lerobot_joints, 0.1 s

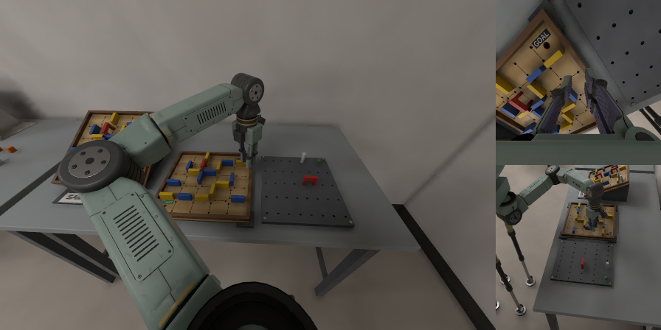R joints -57 105 78 101 73 99 -10, 712 34 96, 1 0 -100, -60 -80 -1, 22. Torso joints 578. Base. Camera 240 5 495, 74 4 -67, 6 -100 0
{"j1.pos": -56.6, "j2.pos": 105.0, "j3.pos": 77.7, "j4.pos": 100.8, "j5.pos": 73.3, "j6.pos": 98.8, "j7.pos": -10.0, "grip.pos": 19, "t1.pos": 578.0, "forward.pos": 0.0, "left.pos": 0.0, "turn_left.pos": 0.0}

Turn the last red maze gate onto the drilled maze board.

{"j1.pos": -52.6, "j2.pos": 104.7, "j3.pos": 77.1, "j4.pos": 102.5, "j5.pos": 72.8, "j6.pos": 98.5, "j7.pos": -5.8, "grip.pos": 18, "t1.pos": 578.0, "forward.pos": -0.1, "left.pos": -0.2, "turn_left.pos": 0.0}
